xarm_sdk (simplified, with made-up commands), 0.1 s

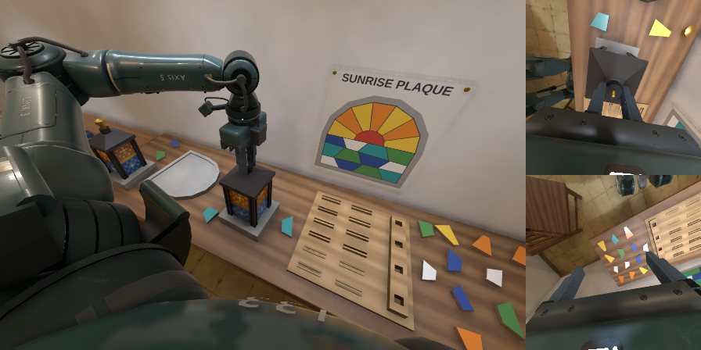R 373 -303 393, 0 0 -100, 0 100 0, 110. L 366 322 207, 0 -1 -100, 99 15 0, 27. Base. Head 39 42. Camera 94 52 522, 57 46 -68, 63 -78 0
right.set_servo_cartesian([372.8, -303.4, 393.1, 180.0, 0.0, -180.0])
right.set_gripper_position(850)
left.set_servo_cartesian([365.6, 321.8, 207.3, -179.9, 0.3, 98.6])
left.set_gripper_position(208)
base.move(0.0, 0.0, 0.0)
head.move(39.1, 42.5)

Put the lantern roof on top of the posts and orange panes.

right.set_servo_cartesian([372.6, -303.4, 393.1, 180.0, 0.0, -180.0])
left.set_servo_cartesian([365.4, 322.4, 203.4, -179.9, 0.1, 98.6])
left.set_gripper_position(0)
base.move(0.0, -0.2, 0.0)
